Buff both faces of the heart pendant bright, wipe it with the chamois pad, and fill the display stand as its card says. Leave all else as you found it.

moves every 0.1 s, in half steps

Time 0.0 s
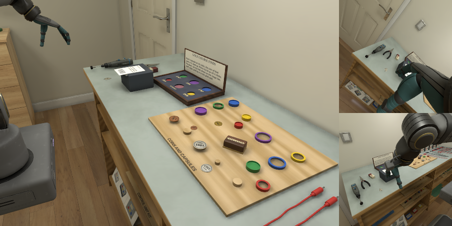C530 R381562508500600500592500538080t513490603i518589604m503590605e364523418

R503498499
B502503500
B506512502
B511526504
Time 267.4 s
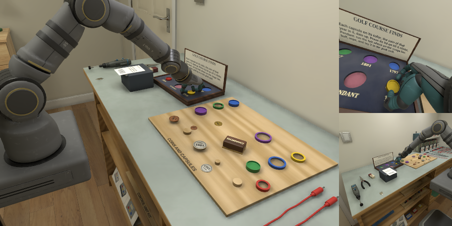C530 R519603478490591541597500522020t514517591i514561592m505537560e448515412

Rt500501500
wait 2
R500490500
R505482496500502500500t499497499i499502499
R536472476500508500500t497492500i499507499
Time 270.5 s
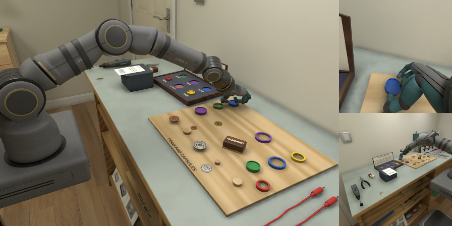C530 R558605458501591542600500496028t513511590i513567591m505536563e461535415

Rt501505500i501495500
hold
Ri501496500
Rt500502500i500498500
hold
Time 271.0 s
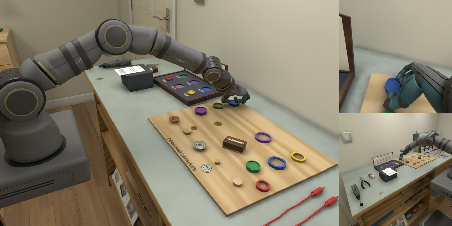C530 R558605458501591542600500496020t514516591i514562591m505536563e461535415

Rt500499500i500498500m500500499
Rt500501499i500496499m500500497
hold
Rt500504499i500496499m500500497
Ri501495499m500500497
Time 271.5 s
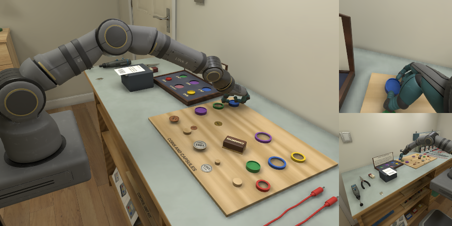C530 R558605458501591542600500496021t514515591i514561591m505536559e461535415

R500492500
R496484503m500500497
R480470523500506500500
R460464544500510500500
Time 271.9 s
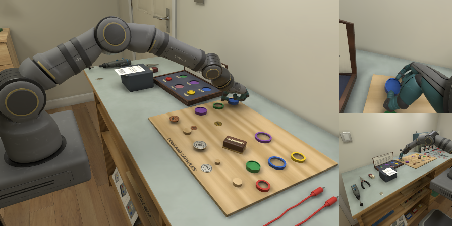C530 R556602460502591542600500495020t514516591i514562592m505536556e460534416

R440466567500514500500m500501498
R430474578500514500500
R427484583500512500500
R427490583500512500500
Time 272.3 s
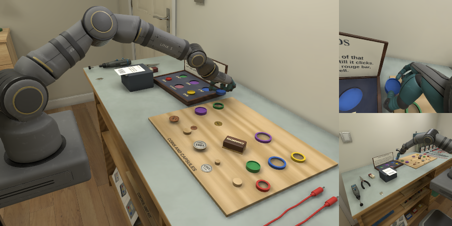C530 R547599470505590542599500489021t514516591i514562592m505537554e450530425

R433498577500514500500
R440502567500516500500
R456508551
R469508535500510500500
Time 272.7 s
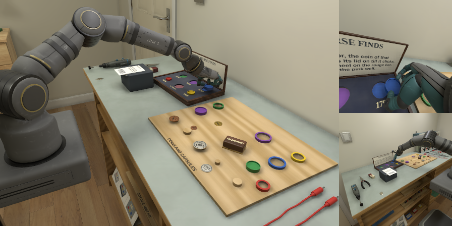C530 R537599483508591542598500481021t514516591i514562592m505537554e440532434

R483506518
hold
hold
R501500498
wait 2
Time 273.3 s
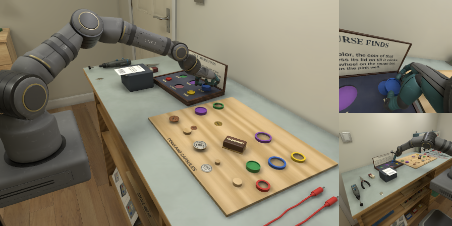C530 R535600484509590542598500479021t514516591i514562592m505537554e437533436

R499506513
R500510525
R502512526
R505510516
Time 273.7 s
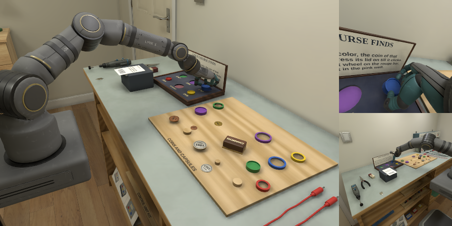C530 R535601487509591542598500479021t514516591i514562592m505537554e438536437

R507510504
R507508499
R505508498
R501506498
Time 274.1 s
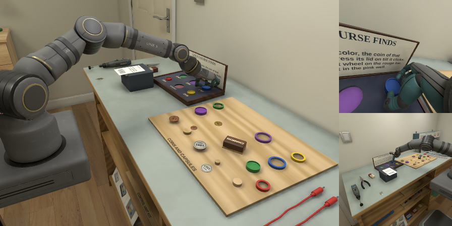C530 R536603488509591542598500479021t514516591i514562592m505537554e439538437

R501506498
Rt500502499i500496499
Rt500501500i500499500
Rt500499500i500501500
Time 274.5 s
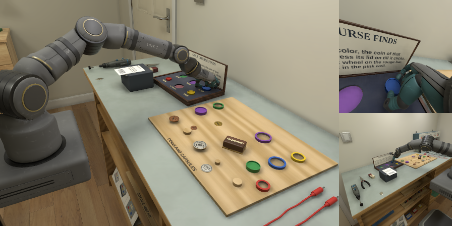C530 R536604488509591542598500479021t514516591i514562592m505537554e439538438

Rt500498500
Rt500497500i500503500
Rm500499503
Rt500499500m500500505
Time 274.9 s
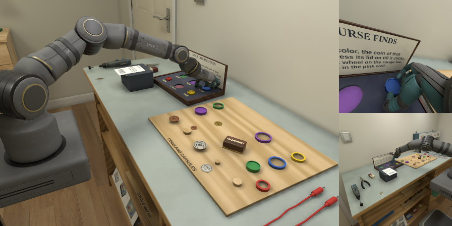C530 R536604488509591542598500479025t514513591i514564592m505537556e439538438

Rm500500505
Rm500500505
Ri499501500
hold
Rm500500501
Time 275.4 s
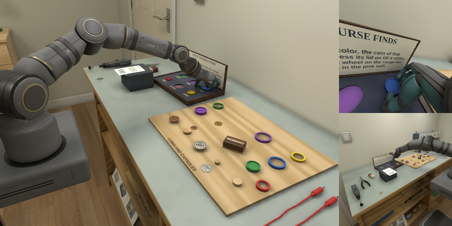C530 R536604488509591542598500479025t514513591i513565592m505537562e439538438

hold
hold
hold
hold
R500498496
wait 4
R501490498
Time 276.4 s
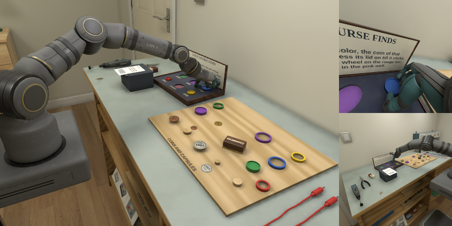C530 R536603488509591542598500479025t514513591i513565592m505537562e439538437

R499482493t499498500i500503500
R493472462t499496500i500504499
R484472425
R476476393i500502500
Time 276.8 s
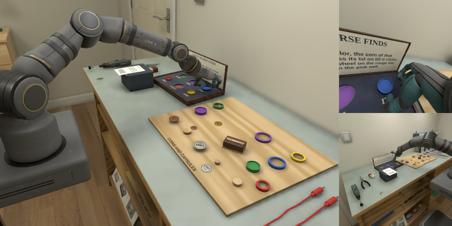C530 R535600481509590542598500479030t513510591i513569591m505537562e438533436

R472484377
R469492373
R467496373
R467498373
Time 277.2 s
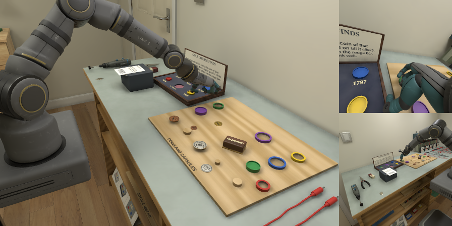C530 R530598462509590542598500479031t513509591i513570591m505537562e437517425

R469500373
R472502382
R475504395
R482506421
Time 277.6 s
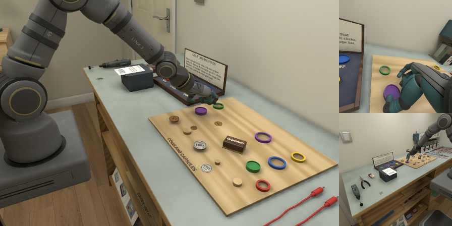C530 R525599443509590542598500479031t513509591i513570591m505537562e439507408

R487506445500498500500
R493506471
hold
hold
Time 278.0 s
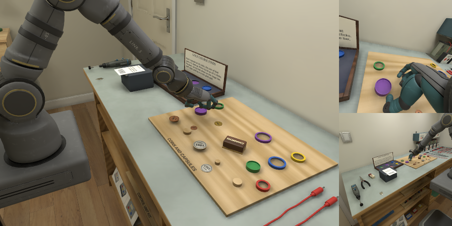C530 R524599438509590542598500480031t513509591i513570591m505537562e441504401

R501500498
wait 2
R505508521
R508518539500502500500
R507526541
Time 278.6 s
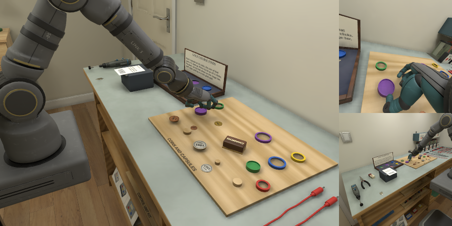C530 R525601441509590542598500479031t513509591i513570591m505537562e441505403

R506528526
R504524509
R502516501500500500500
hold
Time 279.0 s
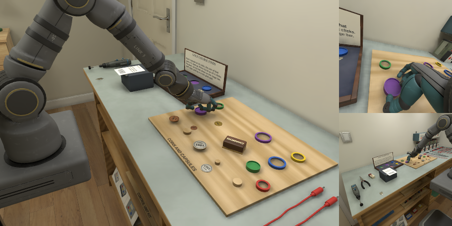C530 R525605444509590542598500479031t513509591i513570591m505537562e443508406

hold
hold
Rt500503500i500497500
Rt500505500i500495500
Ri500495500
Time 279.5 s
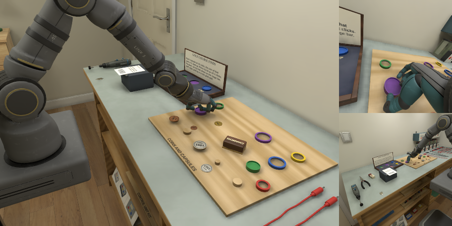C530 R525605444509591542598500479026t513512591i513566592m505537562e444508406

Ri500499500
Rt501503499i501498499m500500499
Rt501500500i500498500m500500501
Rt500499500
Rt500502500i500497500m500500499
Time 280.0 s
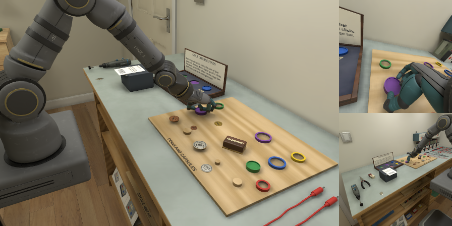C530 R525605444509590542598500479023t513514591i513564591m505537563e444508406

Rt500502499m500500497
hold
Rm500500497
R500492500t500502500m500500497
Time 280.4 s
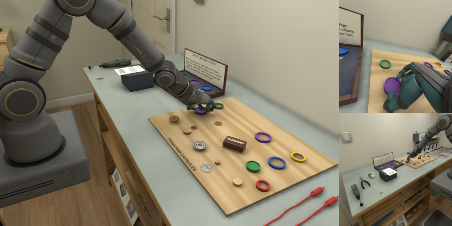C530 R525605444509591542598500479023t513514590i513564591m505537559e444508406

R502484505
R501476535
R501470569t500502500i500497500
R499472602t500502500i500497500
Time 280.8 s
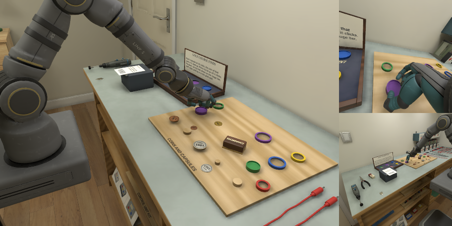C530 R525602447509591542598500479020t513516591i514561591m505537557e441508410

R498476620t500501500i500498500m500500505
R497482626t501504500i501495500
R496486628t501504500
R496490603t501504500i501495500
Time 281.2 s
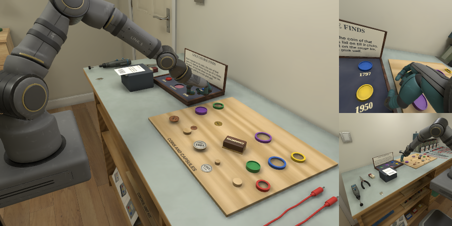C530 R525599467509591541598500479014t514519591i515557591m505537562e432517428

R497494564t500503500i500495500
Rt500503500i500495500
Rt500503500i500495500
Rt500503500i500495500
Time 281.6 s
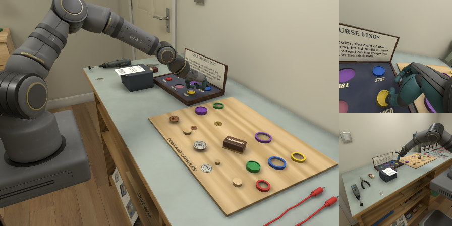C530 R524598475509591541598500479008t514523591i515551591m505537562e429522433

Rt500503500i500495500
Rt500504500i500495500
Ri500495500
Rt500504500i500495500
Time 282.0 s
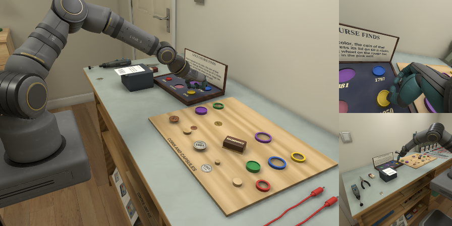C530 R524598475509591541598500479001t514527591i516546592m505537562e429522433

Rt500504500i500496500
R501496487t500498500i499509500
R500490454t500491500i498516500
R500484420t499485500i498520500
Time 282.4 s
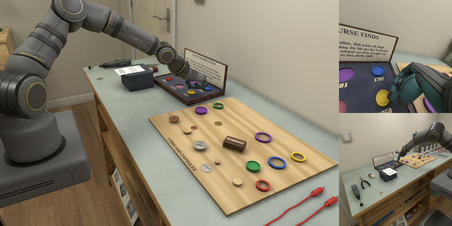C530 R524598473509591542598500479004t514527591i515551592m505537562e429521432

R501488395t498483500i498518499
R500494384t497488500i498512499
R499502381t499493500i499507499
R499506385
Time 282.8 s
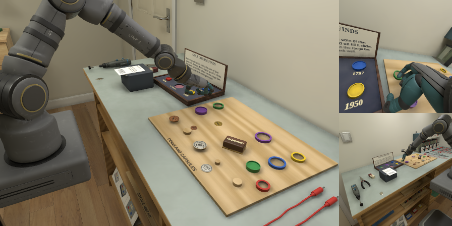C530 R524597456509590542598500479029t512511591i513569591m505537562e434510419

R499508394i500501500
R498510412
R500510434
R501510457
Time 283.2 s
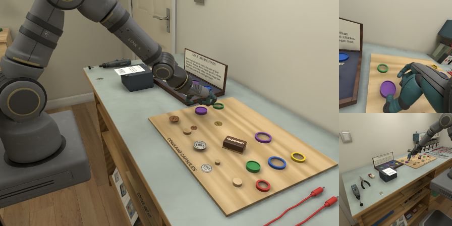C530 R524599441509590542598500479031t512510591i513570591m505537562e439505404

R502506476
hold
hold
hold
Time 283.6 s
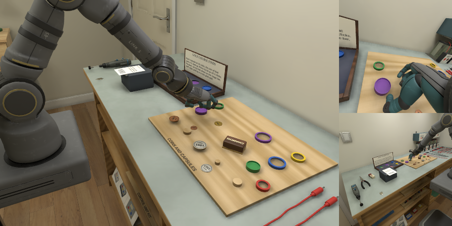C530 R524599438509591542598500479031t512510591i513570591m505537562e441504401

R505510523
R511520542
R510530544
R507530529
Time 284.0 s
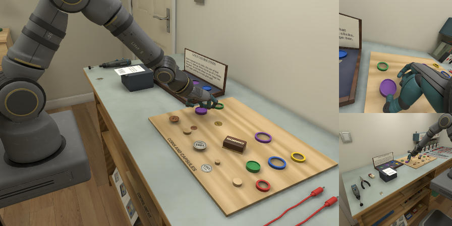C530 R525602443509591542598500479031t512510591i513570591m505537562e442507405

R503524511
R502516501
hold
hold
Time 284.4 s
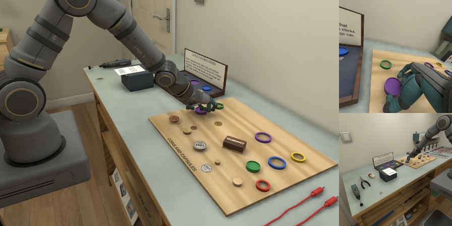C530 R525605444509591541598500479031t512510591i513570591m505537562e444508406

hold
Rt500502499i500497500
Rt501504499i501495500
hold
Ri500499500
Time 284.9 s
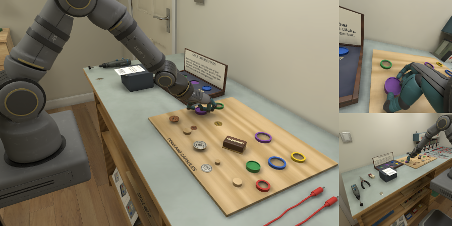C530 R525605444509591542598500479026t513513590i513566591m505537562e444509406

Rt500504500i500498500m500500499
Rt500502500i499500500m500500501
Rt500501500i500497500m500500499
Rt500502500i501496499m500500497
Rm500500497
Rt500503499i500496499m500500497
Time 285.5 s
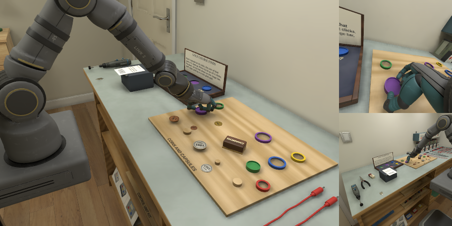C530 R526605444509590542598500479023t513514590i514564591m505537560e444508406

R500498500t500504499m500500497
R500492500
R499484506t500502500i500497500m500500497
R500476541m500500499
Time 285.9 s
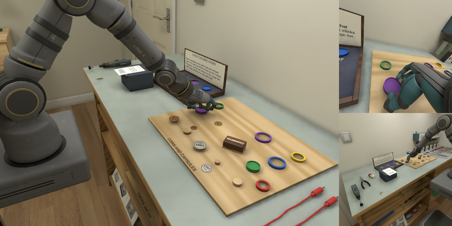C530 R525604444509591542598500479022t513515590i513563591m505537557e443508407

R499470584
R499470623t500501500i500498500m500500501
R497474642m500500506
R495478650t501503500i501496500m500500506
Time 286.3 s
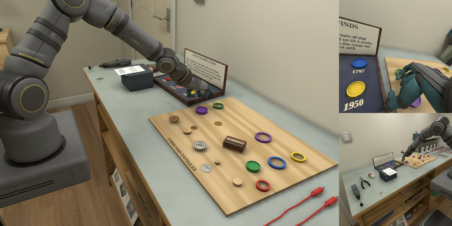C530 R525600462508591542598501479018t513517590i514560591m505536559e435513423

R496484653t501504500i501496500
R495490646t501504500i501496500
R495494605t500504500i500496500
R496498557t500503500i500496501
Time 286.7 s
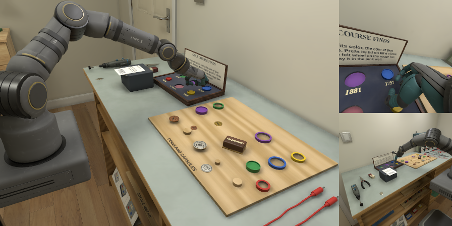C530 R524598484509591541598500479012t514521590i515555591m505537562e427528438

Rt500503500i500496501
Rt500503500i500495500
Rt501503500i501495500
Rt501503500i501495500
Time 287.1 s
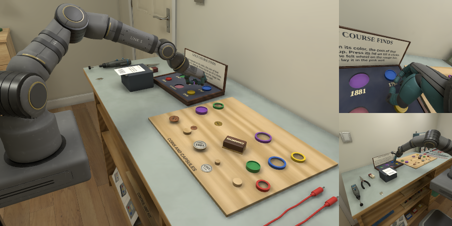C530 R524598485509591541598500479006t514525591i515550592m505537562e426530439

Rt500503500i500495500
Rt500503500i500495500
Rt500503500i501495500
Rt500504500i501496499
